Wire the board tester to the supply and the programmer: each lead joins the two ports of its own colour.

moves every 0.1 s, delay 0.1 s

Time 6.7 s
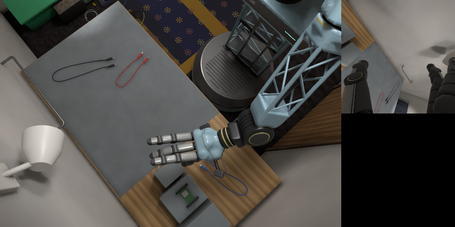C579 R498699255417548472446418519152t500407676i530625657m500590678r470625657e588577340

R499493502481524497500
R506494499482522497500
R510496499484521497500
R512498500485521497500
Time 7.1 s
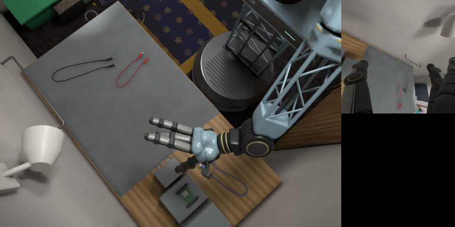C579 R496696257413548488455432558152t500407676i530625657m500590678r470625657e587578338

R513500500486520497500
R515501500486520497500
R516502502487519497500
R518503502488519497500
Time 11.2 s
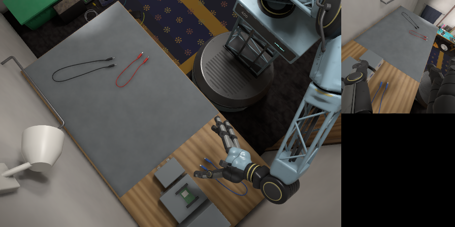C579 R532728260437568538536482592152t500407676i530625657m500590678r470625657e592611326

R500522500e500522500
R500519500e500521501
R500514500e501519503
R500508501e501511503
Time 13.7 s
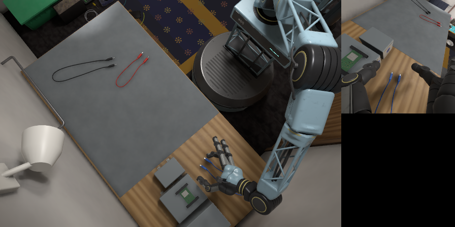C579 R536766246438568538537482591083t500440676i530625657m500546676r470625657e592646309

R502526491t500509500m500490488
R501525491t500510495m500491493
R500524492t500511490m500490497
R499520496t500511486m500494499
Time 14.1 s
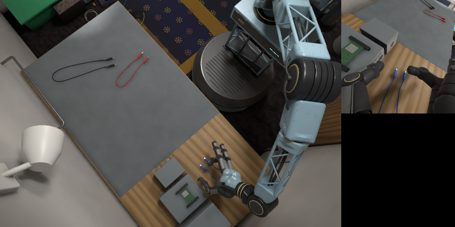C579 R537777241438568538536482591055t500453673i530625657m500531660r470625657e592655304

R498514499t500510486m500495500e501510495
R497508501t500509491m500496500e502504498
R498504501t500508496
Rt500506499
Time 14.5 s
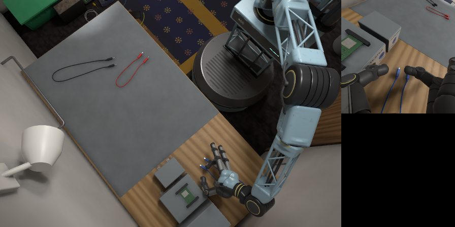C579 R537783240438569538536483592034t500466658i530625657m500524660r470625657e592660301

R499501501t500506500
Rt500506501
Rt500504499i500499501m500496498r500499501
Rt500499500i500500501m500500501r500500501
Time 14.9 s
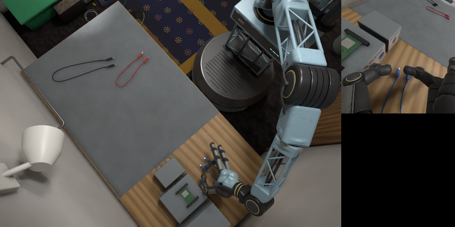C579 R536783241438569538536483592026t500473658i530625657m500523660r470625657e592660301

Rt500502500m500500501
Rt500504499i500497502m500493497r500497502
R501504501500501500500t500501501i500499500m500498500r500499500
R502511501500502500500t500504501m500497501r500502498
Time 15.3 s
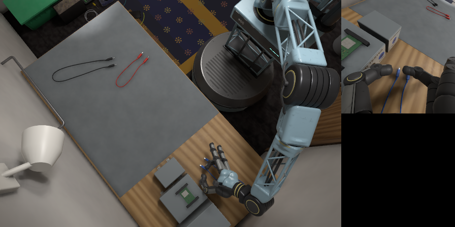C579 R536783241438569538536483592019t500476657i530621660m500518658r470621660e592660301

R502522502500502500500t500504501
R502529503500503500500t500505500
R501528504t500505497i500504496m500491496r500503498
R499522503t500500499i500506495m500499500r500503497
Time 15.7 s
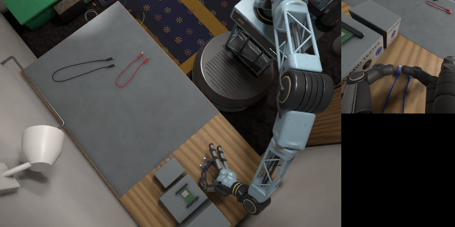C579 R537792242439569540540483590015t500479658i530619662m500517660r470622660e591666299

R498514502500500500500t500501500i500505496
R499508502i500505496
R499504501i500503497
hold
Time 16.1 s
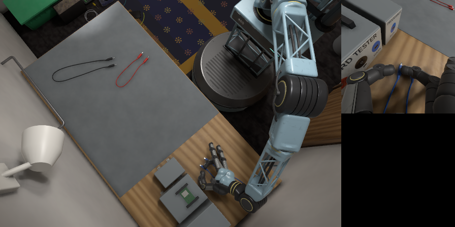C579 R537797242439568540540482590012t500481658i530623658m500516660r470624657e591670298

hold
Ri500503497
hold
Ri500504496
hold
R501500500
R502502499
R502503498i500503497
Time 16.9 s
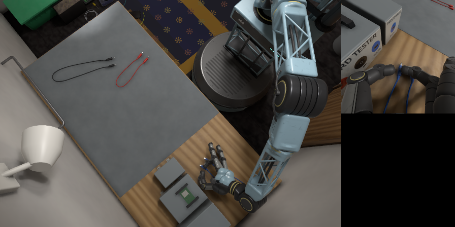C579 R537798242439568540540483590012t500481658i530622659m500516660r470624657e591671298

R501504498
R500500500i500504496
hold
hold
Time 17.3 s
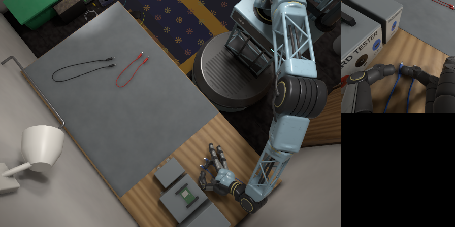C579 R537798242439568540540482590012t500481658i530621660m500516660r470624657e591671297

hold
Rm500501500
hold
R500500500
R502500501
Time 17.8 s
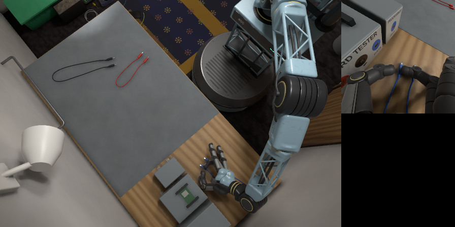C579 R537798242439568540540483590012t500481658i530621660m500517660r470624657e591671297

R503501503
R503501504
R503502504m500501501
R503502504
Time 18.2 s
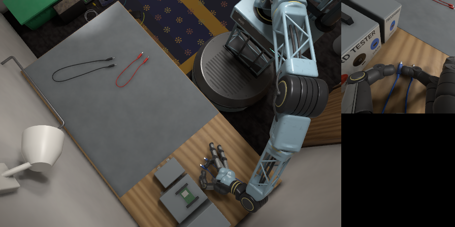C579 R538798243439568540540483590013t500481658i530621660m500517659r470624657e591671297

R502502504m500500501
R501503503
R501503502
R502503503m500499500
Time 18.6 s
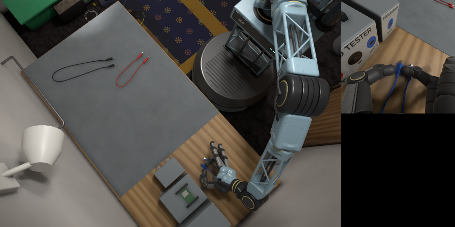C579 R539799244439568540540483590014t500481658i530621660m500518660r470624657e592670298

R502502503
R501502503
R501503502
R501504501
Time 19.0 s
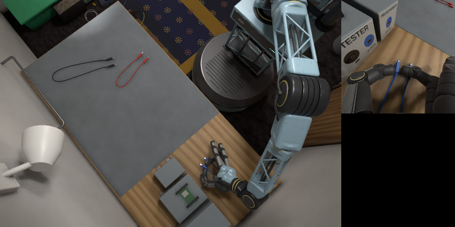C579 R539800245439568540540483590012t500481658i530621660m500516660r470624657e592670298

hold
Rm500502501
R500504501
Rm500502502
Rm500503502
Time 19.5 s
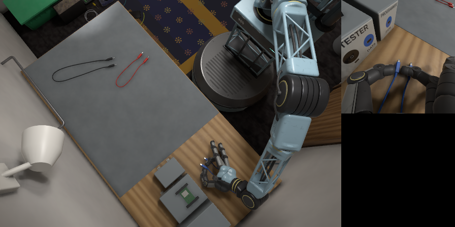C579 R539800245439568541540482590012t500481658i530621660m500516659r470624657e591670298

hold
R501503501t500503500i500503497m500498501
R501502501t500505500m500497501
Rt500505500m500496501
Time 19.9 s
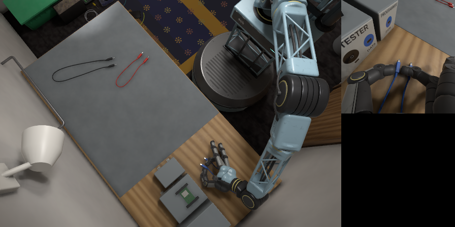C579 R540800245440569541540482590010t500482658i530621660m500515659r470624657e591670298

R500501500t500501500m500496501
Rt500507495i500502498m500488493r500497503
R500501501t500516489i500499501m500475483r500493506
Rt500523483i500495504m500467472r500493506
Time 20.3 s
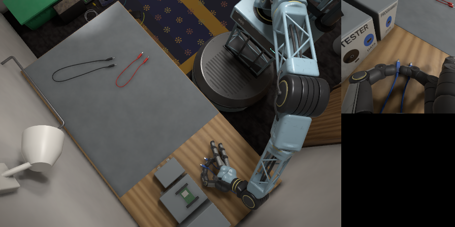C579 R540800245439569540540482590004t500485657i530620661m500512659r470623658e592670298

Ri500493505m500468475r500492506
Rt500523484i500493505m500466474r500492506
Ri500492505r500492506
Ri500492505m500466473r500492505
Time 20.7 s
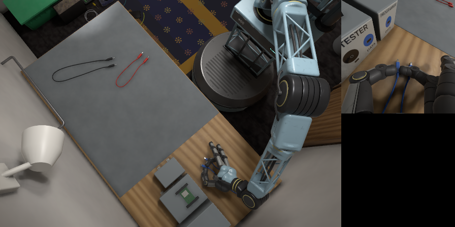C579 R540800245439568540540483590003t500485657i530612667m500512659r470613666e592670298

Rt500523483i500492505r500492505
Ri500492504r500492505
Rt500518488i500496502m500473481r500495503
R499500500t500506497i500502499m500489495r500499500
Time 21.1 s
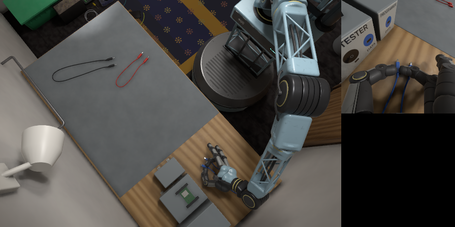C579 R540800245439568540540482590003t500485658i530602673m500512659r470606671e592670298

R499499500t500499500i500505497m500499500r500502499
Ri500504498m500501500
Rt500499500
Rt500499500m500501500
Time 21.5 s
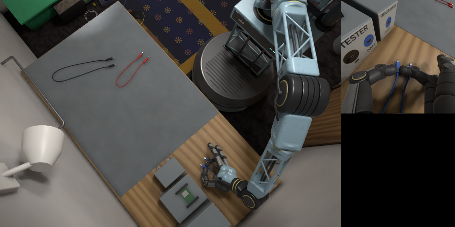C579 R540800245439568540540482590005t500484658i530605671m500512660r470608670e592670298

Rt500497500m500503500
Rt500493500i500506496m500507500r500505496
Rt500491500i500512492m500509500r500511492
Rt500494500i500513490r500512491
Ri500511491r500510492
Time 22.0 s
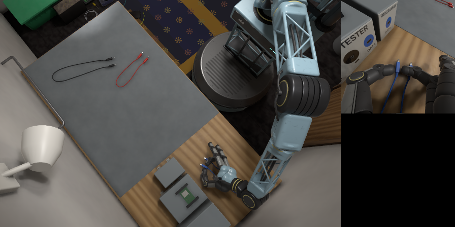C579 R540800245439568540540483590017t500478658i530612667m500519660r470613667e592670298

Ri500505496r500507494
hold
Ri500505496
R500495500i500503497
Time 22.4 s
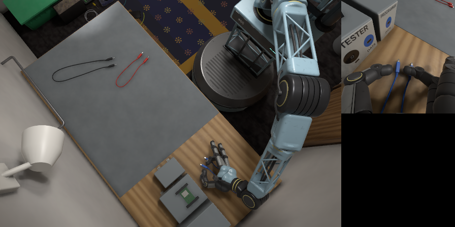C579 R540800245439568540540483590024t500475658i530621660m500523660r470623658e592670298

R500486500i500502498r500501499
R499473499i500503497
R497464498
R496458495
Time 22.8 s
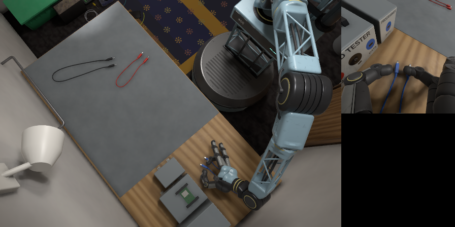C579 R540795245439568540540483590024t500475658i530622660m500523660r470624657e592666299

R495457494500499500500i500504496
R495461494e502479510
R496469496i500504496
R498480497
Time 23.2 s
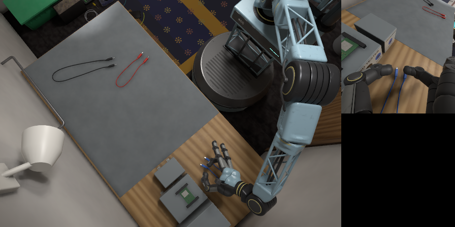C579 R538778243439569539539483591024t500475658i530622660m500523660r470624657e591656303

R498487498
R498493500
R499497500
hold
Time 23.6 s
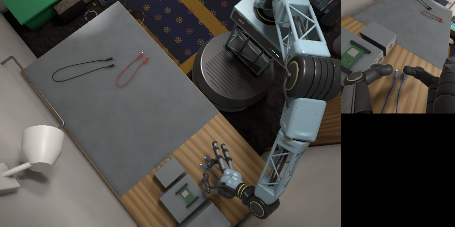C579 R537772242439569539539483590024t500475658i530622660m500523660r470624657e591653305

hold
R501512500500502500500t500504500i500503497m500497500
R503525500500504500500t500505500m500495500
R504542500500506500500
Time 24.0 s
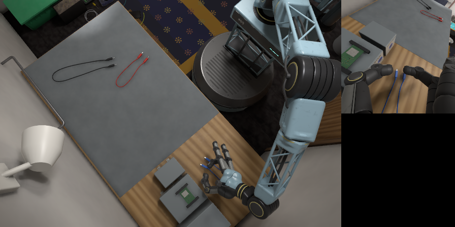C579 R537773242439569540540483590023t500476658i530622660m500522660r470625657e591654305

R505548501500507500500t500501500m500499500
R503544502500506500500t500505497i500502498m500491496r500497502e499536485
R500534502500504500500t500499500i500504497m500499500r500501500e500527490
R499520502t500500499m500499500r500501499
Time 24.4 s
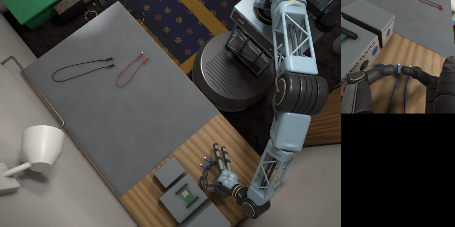C579 R539792242443568546548482586010t500481657i530620661m500515658r470623658e590668299

R498512502t500507497i500501499m500489495r500497503
R499505501t500500501i500502498m500501501r500501500
Rt500503500i500499500m500497500r500499501
R500500500t500498502i500501499m500507504r500502498
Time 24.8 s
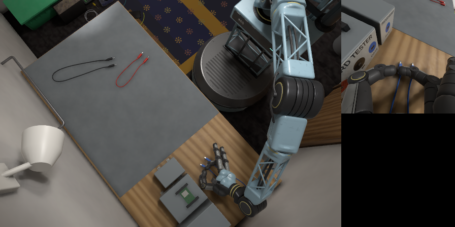C579 R539796243443568546549483586005t500483656i530623658m500511658r470623658e590673297

hold
Ri500502499
hold
hold
R500501500
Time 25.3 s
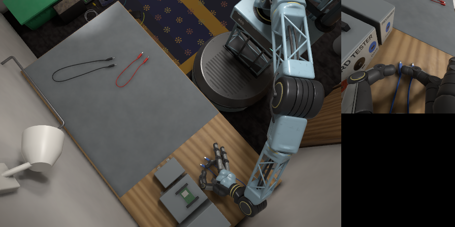C579 R538796243443568546549483586011t500482658i530625657m500516660r470625657e589673297

R501502499
R501504499
R501505499
R500505500
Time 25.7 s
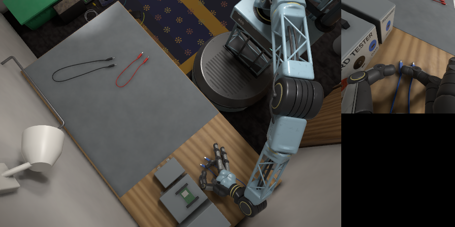C579 R539797242443568546549483586011t500482658i530625657m500517660r470625657e590674297

R500504500
R500500500
hold
hold
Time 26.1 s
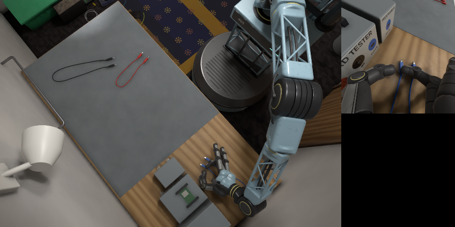C579 R539798242443568546549483586012t500482658i530625657m500517660r470625657e589675296

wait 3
R500500501
R501500503
R502501504
R502501505
R502502505
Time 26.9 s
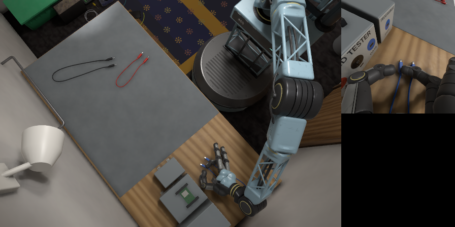C579 R539798243443568546549483586011t500482658i530625657m500516660r470625657e590674297

R502503504
R502503504
R502504503
R502505503
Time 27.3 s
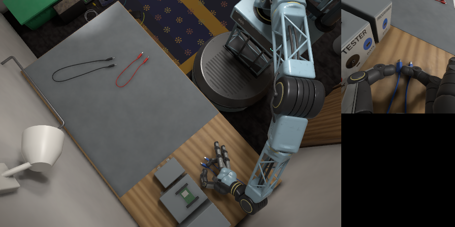C579 R540798245443568546549483586012t500482658i530625657m500517660r470625657e590673297

R501505503
R501504503m500499500
R501503503
hold
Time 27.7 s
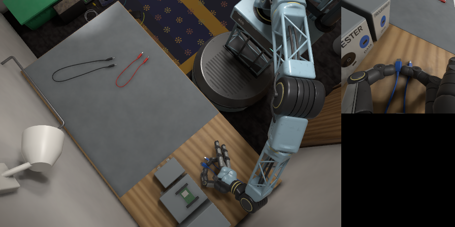C579 R541800245443568546549483586012t500482658i530625657m500517660r470625657e590673297

R501504501
hold
hold
R500504501m500502502
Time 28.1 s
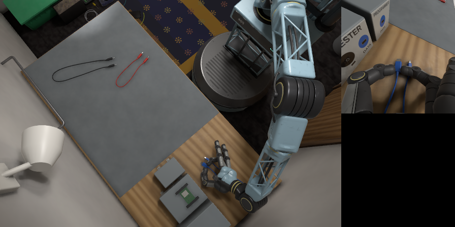C579 R541800246444568546549482586011t500481658i530625657m500515659r470625657e590673297

hold
Rt500502500
R500503501t500505500m500501501
R500502501t500501500
R501501501t500509495i500498502m500486493r500496503
Rt500517488i500494505m500473482r500493506
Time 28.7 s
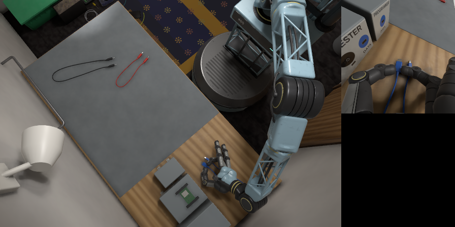C579 R541800246444569546549482586010t500483659i530625657m500516659r470625657e590673297

Rt500523482i500492507m500465473r500492506
Ri500492506r500492506
Rt500525481i500492506m500464474r500492506
R499501500i500492506r500492505
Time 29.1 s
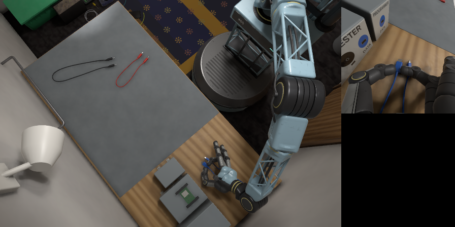C579 R541800246444569546549483586009t500482659i530617663m500515658r470616663e590672297

Rt500526480i500492505r500492505
Rt500526479i500492505m500466475r500492505
Ri500494504m500466476r500492504
Ri500493504m500467478r500492504
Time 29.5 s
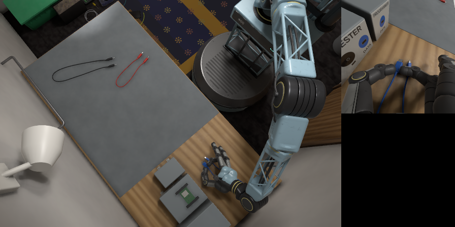C579 R541799246443569546549483586008t500482661i530607670m500513657r470606670e590672297

Rt500526480i500495503m500480494r500493504
Ri500498501m500484500r500495503
Ri500498501m500484499r500494503
Ri500499500r500495503
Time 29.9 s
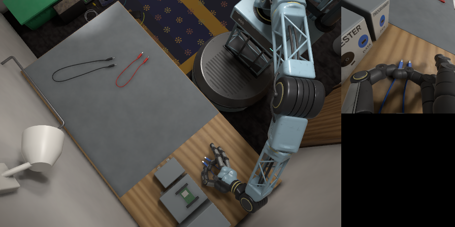C579 R541800246444568547549482585000t500485660i530601674m500498645r470602672e590673297

R500500500t500516487i500506496m500495504r500502499
R500499500t500501496i500518488m500512512r500508496
Rt500491498i500520486m500523514r500519488
Rt500491498i500516489m500524514r500517488
Rt500493498i500510492m500518509r500513490
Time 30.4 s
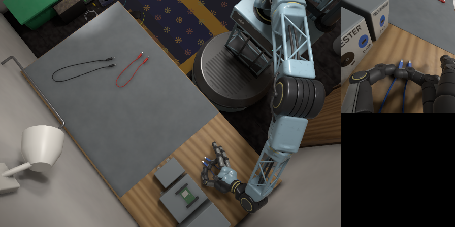C579 R541800246444568546549482585000t500482660i530615665m500505651r470612667e590673297

Rm500509503r500505496
hold
Rm500502501r500503497
Rm500501501
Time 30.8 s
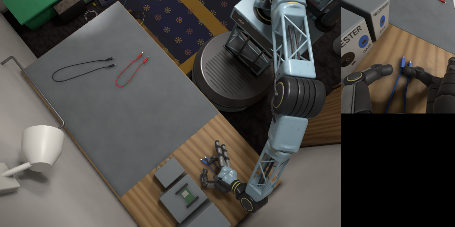C579 R541799246443568546549483586024t500476657i530624657m500523660r470623659e590672297

hold
hold
R499498501
R499490501
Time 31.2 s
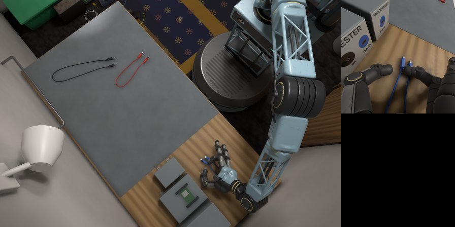C579 R541799246443568546549483586025t500475658i530625657m500523660r470625657e590672297

R499480499
R498468496m500499499
R496463493
R495466493500501500500
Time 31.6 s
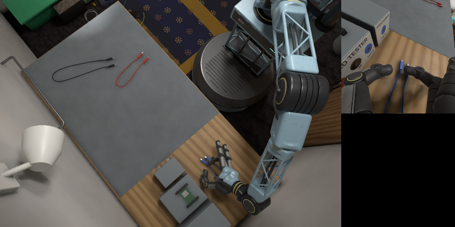C579 R540790245443568546549483586025t500475658i530625657m500523660r470625657e590668299

R495474494
R497485496
R498491497
R499496498
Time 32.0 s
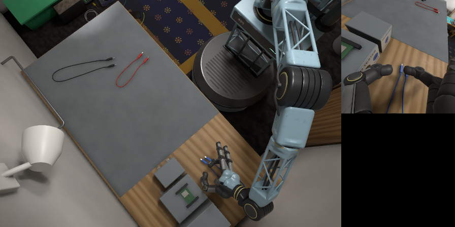C579 R539781243444569546549483585024t500475658i530625657m500523660r470625657e589662301

R499498499
hold
hold
R501507504500502500500t500503500m500497500
R501516507500505500500t500505500m500496500e501511495
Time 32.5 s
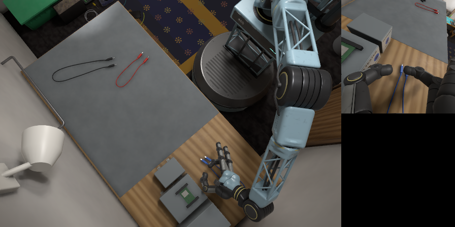C579 R539780242444568546549483585024t500475658i530625657m500523660r470625657e589662301

R501527511500508500500m500496500
R500531511500508500500t500504500m500496500
R498529511500506500500t500501499i500499501m500497499r500499501
R497521507500504500500t500508495i500495504m500485492r500495505
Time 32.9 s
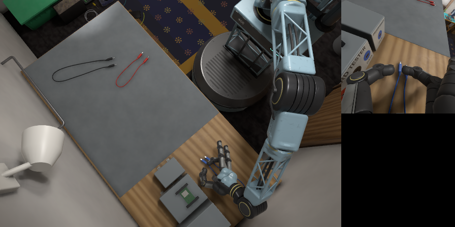C579 R539791246449568552558483580014t500480658i530625657m500518660r470625657e588668299

R499513504t500501500i500500499m500499500r500501500
R499508502t500504499i500499501m500494498r500499501
Rt500498502i500503497m500506504r500502498
R499501500t500498502m500505503
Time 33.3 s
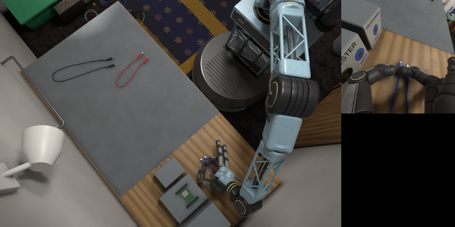C579 R538796248450568553560483578004t500483656i530623658m500511657r470623659e586673297

Rr500503497
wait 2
Rr500504496
R500501500
R501503499
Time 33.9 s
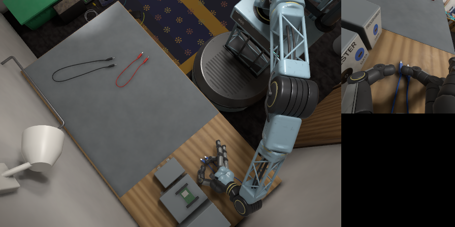C579 R538796248450568553560483578012t500481658i530624657m500516660r470622659e586673297

R501505499
R500505499
R499505500
R500505500
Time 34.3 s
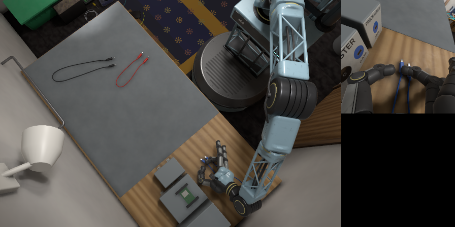C579 R538798247450568553560483578012t500481658i530624657m500517660r470622659e586675297

R500500500
R500499500
hold
hold
